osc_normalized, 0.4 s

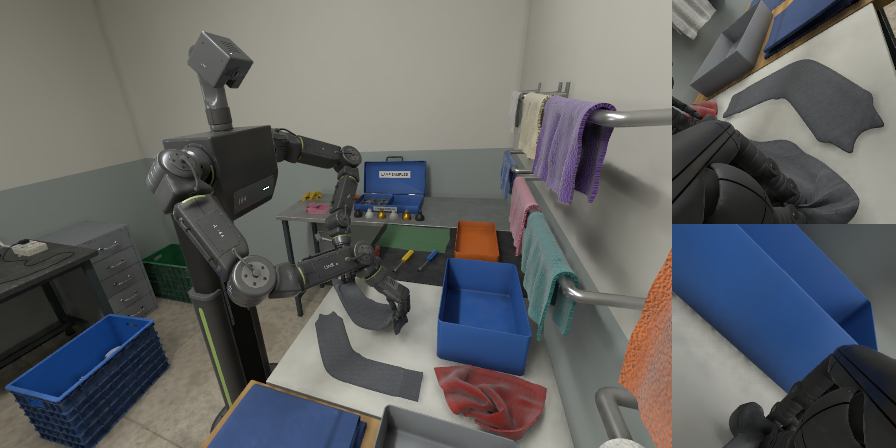R 548 -15 879, 3 0 -100, 100 0 3, 0, tips 13 31 105, 18 43 106, 4 42 106, -11 38 102, -23 40 92. L 338 105 879, 2 -3 -100, -53 85 -3, 0, tips 12 -31 105, 18 -42 105, 3 -41 105, -11 -38 103, -24 -40 92. Base. Camera 701 -718 1447, -38 84 -38, 92 38 -9

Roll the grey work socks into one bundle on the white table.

[-0.065, -0.246, 0.205, 0.000, 0.000, 0.000, 1.00, 0.000, 0.000, 0.000, 0.000, 0.000, 0.000, 0.000, 0.000, 0.000, 0.000, 0.000, 0.000, 0.000, 0.000, 0.000, -0.059, -0.241, 0.210, 0.000, 0.000, 0.000, 1.00, 0.000, 0.000, 0.000, 0.000, 0.000, 0.000, 0.000, 0.000, 0.000, 0.000, 0.000, 0.000, 0.000, 0.000, 0.000, 0.000, 0.000, 0.000]
